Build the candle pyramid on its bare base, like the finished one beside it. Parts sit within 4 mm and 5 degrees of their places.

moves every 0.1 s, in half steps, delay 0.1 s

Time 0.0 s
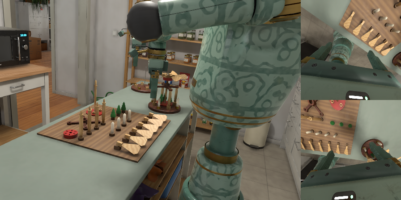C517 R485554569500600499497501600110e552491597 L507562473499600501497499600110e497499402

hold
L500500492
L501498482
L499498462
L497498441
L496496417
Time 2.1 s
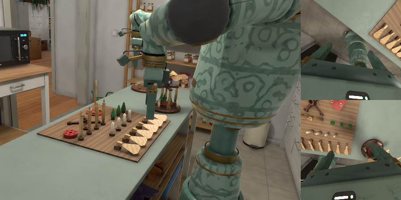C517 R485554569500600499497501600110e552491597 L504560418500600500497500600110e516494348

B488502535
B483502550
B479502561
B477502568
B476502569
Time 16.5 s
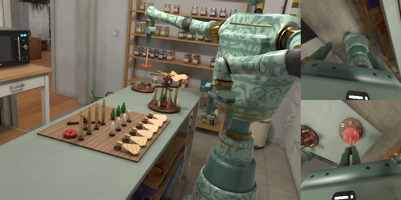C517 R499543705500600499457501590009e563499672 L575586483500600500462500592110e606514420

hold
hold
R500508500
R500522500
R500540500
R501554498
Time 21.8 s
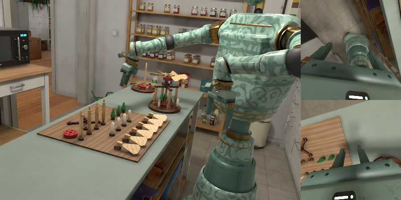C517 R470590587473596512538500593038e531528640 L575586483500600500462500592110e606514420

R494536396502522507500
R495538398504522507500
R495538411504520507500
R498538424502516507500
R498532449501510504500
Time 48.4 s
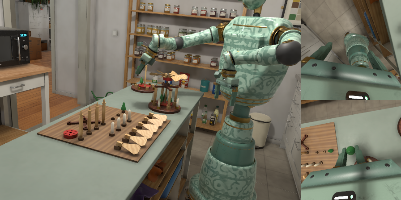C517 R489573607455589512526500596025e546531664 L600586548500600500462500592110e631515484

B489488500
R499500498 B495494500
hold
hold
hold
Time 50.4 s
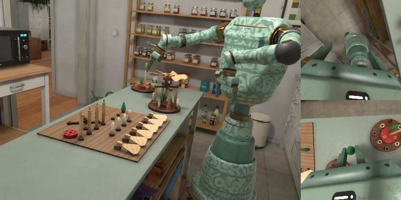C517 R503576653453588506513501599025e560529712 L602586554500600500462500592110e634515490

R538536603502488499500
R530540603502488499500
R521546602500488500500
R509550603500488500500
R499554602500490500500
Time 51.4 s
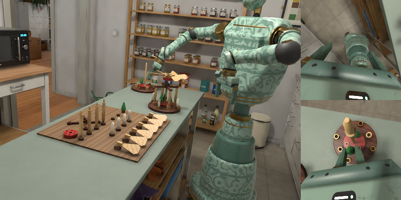C517 R507602704453588497494500600025e584514739 L602586554500600500462500592110e634515490

R494530525500498500500
R500516508
hold
hold
hold
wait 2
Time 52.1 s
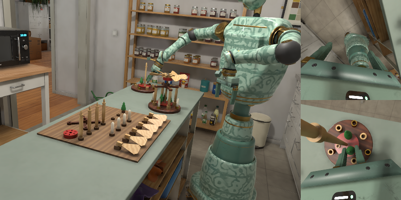C517 R505608709453588496492500600025e583516738 L602586554500600500462500592110e634515490

R501498498
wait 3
R501500498
R504504499499500498500
R504506499
R504508501
R502508501501500498500
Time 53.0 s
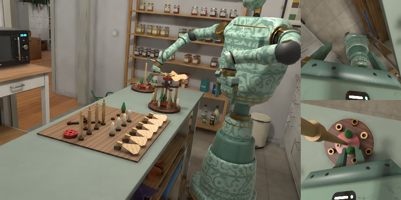C517 R506609708454589496492501600025e583517738 L602586554500600500462500592110e634515490

R502510501
R500510500
R502510501
R502508501
R500506500
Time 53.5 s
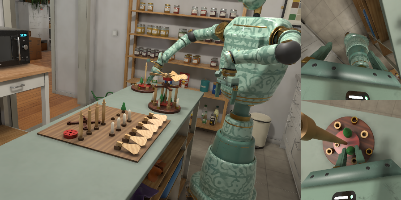C517 R506611709455589496492500600025e583518737 L602586554500600500462500592110e634515490

R500504500
hold
hold
hold
hold
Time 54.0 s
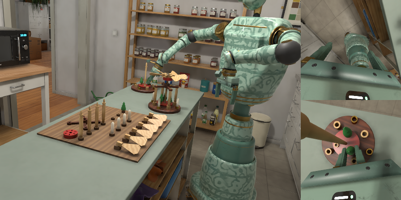C517 R506612709455589496492500600025e583519737 L602586554500600500462500592110e634515490

hold
hold
R500500500500500500510
R500500500500500500507
hold
hold
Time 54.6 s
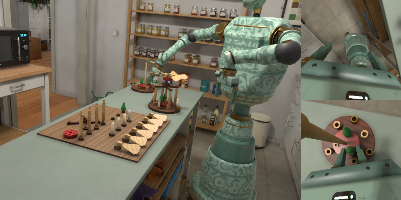C517 R506612709455589496492500600032e582519737 L602586554500600500462500592110e634515490

R502496499
R502486499
R502472501
R500454500
R500438500
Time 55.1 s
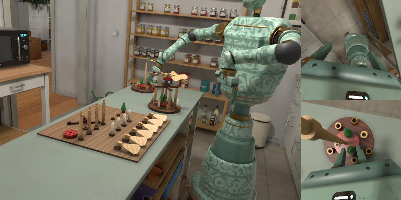C517 R506609709455589496492501600032e583517738 L602586554500600500462500592110e634515490

R500424500
R500416500
R502412501
R502412501
R501414498
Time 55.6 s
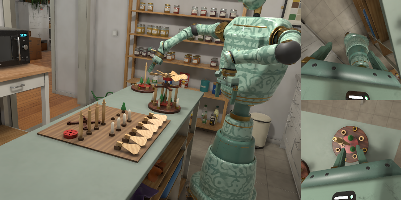C517 R506588709455589496492500600032e587507741 L602586554500600500462500592110e634515490

R501416498
R500420500
R500426500
R500446500e511488503
R500466500e511498505
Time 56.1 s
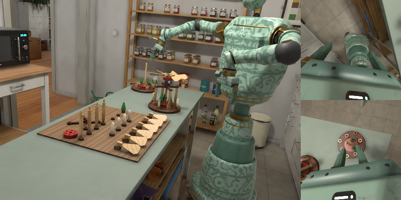C517 R506567709455589496492500600032e592498743 L602586554500600500462500592110e634515490

R500484500
hold
hold
hold
hold
hold
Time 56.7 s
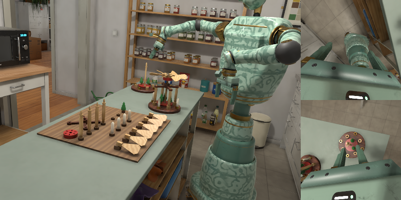C517 R506564709455589496492500600032e593498744 L602586554500600500462500592110e634514491

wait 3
B502502500
B505505500
R500500500 B509509500
B512513500
B515516500
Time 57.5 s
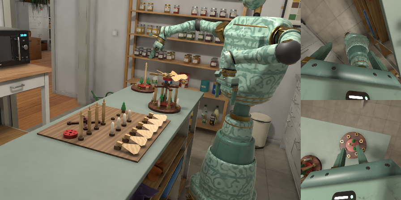C517 R505565706455589496492500600032e592498741 L601586550500600500462500592110e633514488

B519519500
B522522500
B524526500
B526528501
B529530501
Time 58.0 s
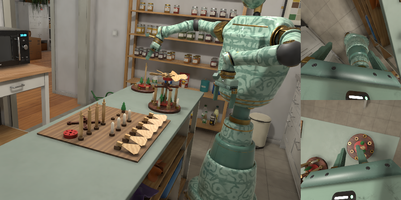C517 R499565691455589496492500600032e587497728 L595586536500600500462500592110e627514475

B531532500
B532533500
B533534500
B534535501
B534536501
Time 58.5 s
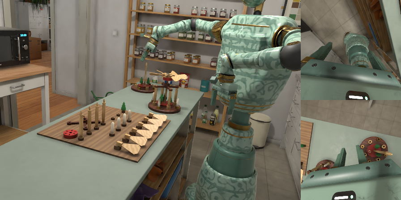C517 R490565669455589496492500600032e578498706 L587586514500600500462500592110e619514453

B534536501
B534536500
B534535500
B533534500
B531532500
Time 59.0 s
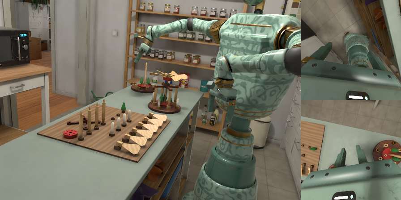C517 R481565644455589496492500600032e569498682 L578586490500600500461500592110e610514429

B529530500
B527528501
B525526501
B522523500
B519520500
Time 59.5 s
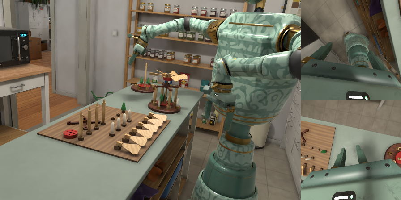C517 R473565625455589496492500600032e561498662 L570586470500600500461500592110e603514409

B516517500
B513513500
B509510500
B506506500
hold
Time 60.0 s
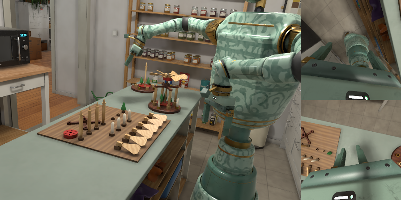C517 R470565615455589496492500600032e557498651 L567587461500600500461500592110e599514398

hold
hold
R502496494500502500500
R503494484500506500500
R503508468501514498500
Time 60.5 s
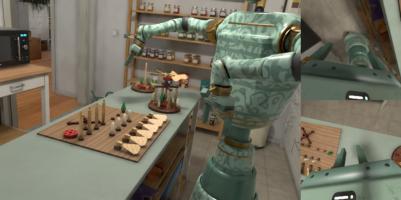C517 R470564615455589496493500600032e557498651 L566586461500600500461500592110e598514398

R504528453501522498500
R504552437499530496500
R508566425499536496500
R508570423499536496500
R510564426499534498506
